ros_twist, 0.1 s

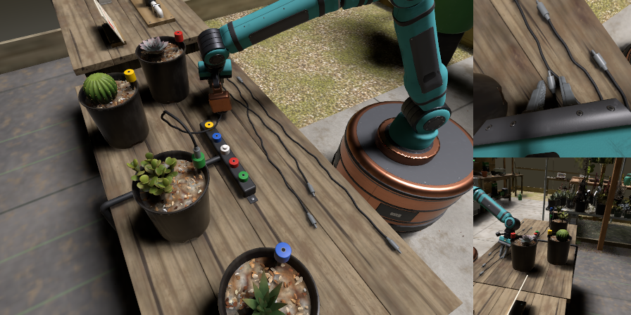R 815 -383 19, -15 -40 -91, -94 34 0, 28. Camera 1134 459 685, -27 -57 -78, -90 44 -1

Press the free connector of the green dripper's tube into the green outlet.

twist: {linear: {x: 0.000, y: 0.000, z: 0.000}, angular: {x: 0.00, y: 0.00, z: 0.00}}
gripper: {position: 0.000}
